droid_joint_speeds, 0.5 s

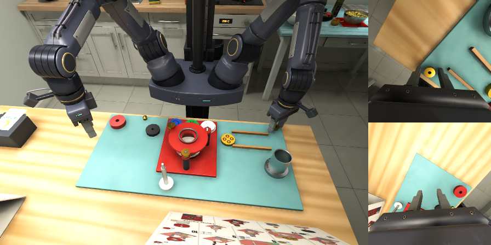R joints -7 33 -13 70 -14 77 54, 548 -282 1042, 0 0 -100, -81 -58 0, 37. L joints 25 16 3 122 -32 38 40, 341 339 886, 0 0 -100, 59 -81 0, 44. Torso joints 513. Base. Camera 912 59 1495, -67 -10 -73, -12 99 -3

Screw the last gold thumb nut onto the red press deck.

[0.00, 0.00, 0.00, 0.00, 0.00, 0.00, 0.00, 0.66, 0.00, 0.00, 0.00, 0.00, 0.00, 0.00, 0.00, 0.87, 0.000, 0.000, 0.000, 0.000]
